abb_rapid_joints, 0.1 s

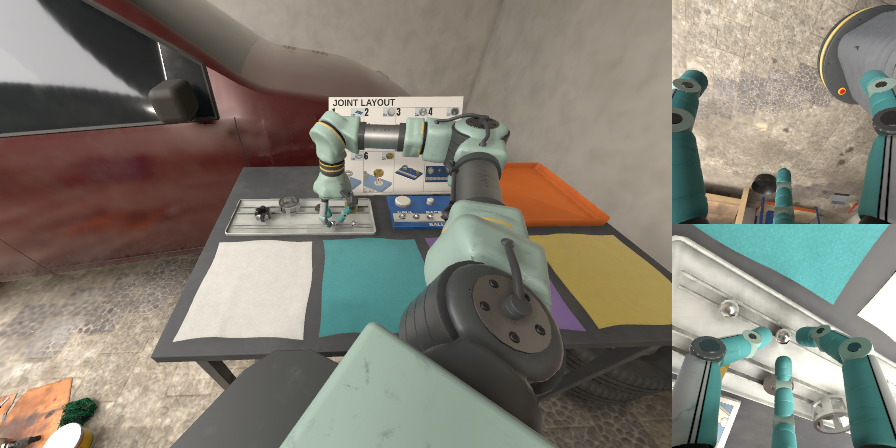R joints 103 79 -105 105 -122 106 133, 406 -475 36, 0 0 -100, 77 64 0, 27, tips 0 -22 147, 19 11 147, -19 10 147. L joints -13 113 25 123 -99 104 -83, 336 391 170, 0 0 -100, 0 -100 0, 142, tips 0 82 147, 71 -41 147, -71 -41 147. Torso joints 246. Base. Head -52 42. Camera 75 -66 488, 46 -58 -67, -79 -62 0
T_ROB_R: MoveAbsJ [102.9,78.5,-104.8,105.0,-121.8,105.6,132.9], vmax, fine, tool0;
T_ROB_R: g_MoveTo 27.3;
T_ROB_R: Set_thumb [0.0,-21.8,146.7];
T_ROB_R: Set_index [18.5,10.9,146.7];
T_ROB_R: Set_middle [-19.0,10.4,146.6];
T_ROB_L: MoveAbsJ [-13.3,112.8,24.7,122.9,-98.5,104.1,-83.0], vmax, fine, tool0;
T_ROB_L: g_MoveTo 142.1;
T_ROB_L: Set_thumb [0.0,82.0,146.6];
T_ROB_L: Set_index [71.1,-41.0,146.5];
T_ROB_L: Set_middle [-71.1,-41.0,146.5];
Set_torso [245.5];
Set_base [0.0,0.0,0.0];
Set_head [-51.9,42.0];

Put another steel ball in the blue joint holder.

T_ROB_R: MoveAbsJ [101.2,78.7,-105.3,104.7,-120.6,102.6,133.8], vmax, fine, tool0;
T_ROB_R: g_MoveTo 27.0;
T_ROB_R: Set_thumb [0.0,-22.1,146.6];
T_ROB_R: Set_index [18.9,10.3,147.0];
T_ROB_R: Set_middle [-18.2,9.9,146.7];
